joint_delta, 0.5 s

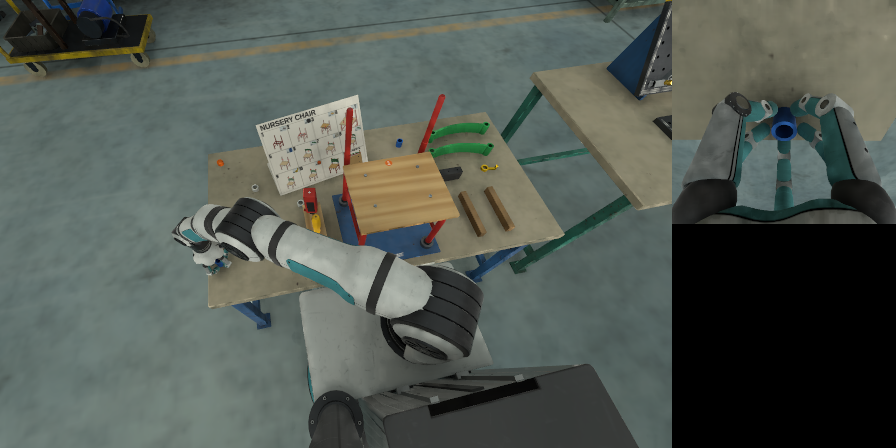R joints -52 88 50 0 42 -74, 466 521 22, 0 0 -100, -59 81 0, 36, tips 0 -26 146, 25 -8 145, 15 21 145, -15 21 146, -25 -8 145. Torso joints 806. Base. Head -12 62. Camera 5 177 1033, 46 -10 -88, -21 -98 0

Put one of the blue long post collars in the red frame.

R500499501500499500488t500506501i494502501m496495501r504494501l506502501 B500500500 E501500
